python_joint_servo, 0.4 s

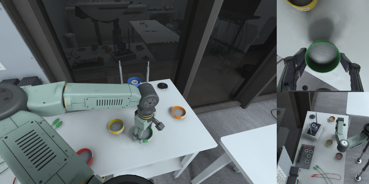R joints -50 107 90 139 79 77 55, 525 -108 822, 0 0 -100, 61 -79 0, 80. Torso joints 618. Base. Head -12 42. Camera 238 -17 1354, 73 -15 -67, -21 -98 0
arm.servo_j([-0.878, 1.868, 1.573, 2.425, 1.378, 1.346, 0.955])
arm.gripper.move(0.080)
torso.move(0.618)
base.move(0.000, 0.000, 0.000)
head.move(-0.210, 0.732)

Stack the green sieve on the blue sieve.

arm.servo_j([-0.867, 1.905, 1.465, 2.258, 1.247, 1.440, 1.092])
arm.gripper.move(0.074)
